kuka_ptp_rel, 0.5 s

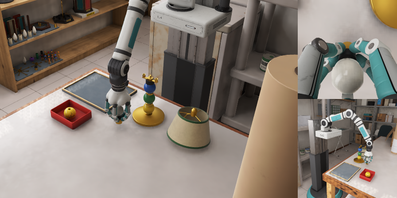R joints -9 62 83 0 36 -48, 652 93 56, 0 0 -100, 54 84 0, 23, tips 0 -19 146, 18 -6 146, 12 16 146, -11 17 147, -19 -6 146. Torso joints 897. Base. Camera 1581 910 1005, -67 -48 -57, -60 80 4

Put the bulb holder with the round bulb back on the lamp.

PTP_REL {A1 -1.68, A2 -14.53, A3 11.33, A4 0.24, A5 2.96, A6 -16.61}
GRIP(8.7)
SET_little({little_x -0.8, little_y 1.0, little_z 0.1})
